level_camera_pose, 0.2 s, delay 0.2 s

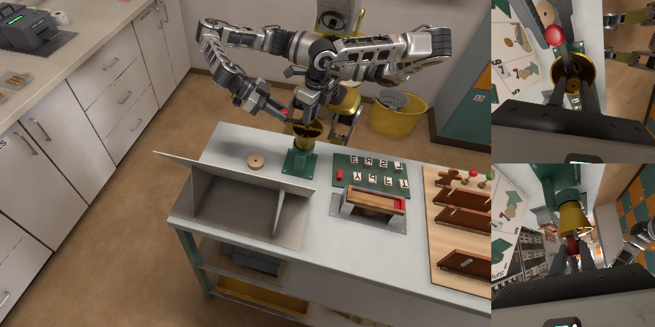R 103 615 694, 83 49 -26, 30 0 96, 23. L 184 616 674, 0 100 0, 68 0 73, 27. Base. Camera 1713, -2 78 63, 100 2 0
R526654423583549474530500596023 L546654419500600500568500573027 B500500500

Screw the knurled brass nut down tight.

R526654423583549474530500596000 L546655418500600500599500485000
